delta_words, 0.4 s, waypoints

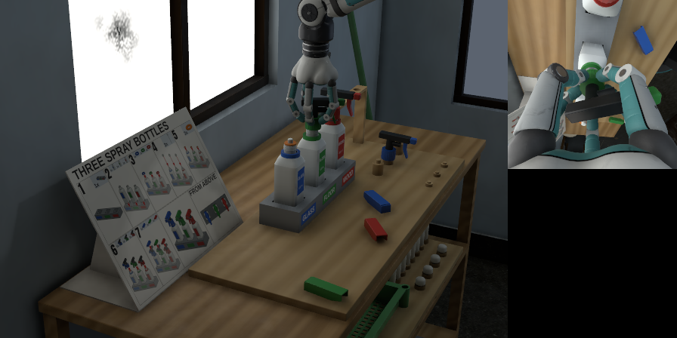R 142 650 1811, 0 100 0, 30 0 -96, 29, tips 0 -22 146, 21 -7 146, 14 18 146, -13 18 146, -22 -7 146. Base. Camera 882, 0 40 92, 100 -1 0

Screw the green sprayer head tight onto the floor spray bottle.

R left 1 down 5 tipaway 0 close 15t500521487i471506482m480477481r518477482l528509482 B500500500
